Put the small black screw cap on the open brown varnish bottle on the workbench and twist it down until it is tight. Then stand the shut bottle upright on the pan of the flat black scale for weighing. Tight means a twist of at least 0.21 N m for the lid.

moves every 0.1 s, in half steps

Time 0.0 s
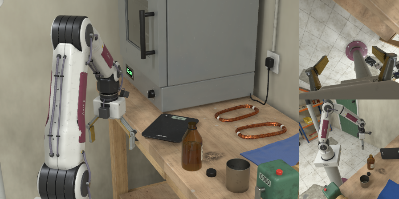C523 R462710641500600500592500460144

R500500500500500500491
R511498494501500499500
R526496483504502498473
R551492468508502497500
R573490455512504495460
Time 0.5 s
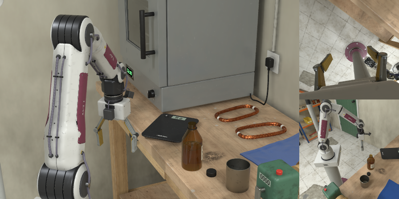C523 R469709637501600504592500460110

R589486446518506492477
R597486440521508489475
R601484435523508486500
R604484435525508485472
R603484437525508485500
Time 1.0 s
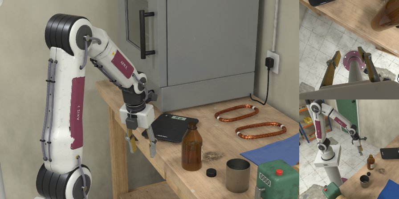C523 R492706623510597522589501454056

R600486440525508485500
R593488444522508485492
R584490452518508486500
R577492459516506488500
R576494463515506489500
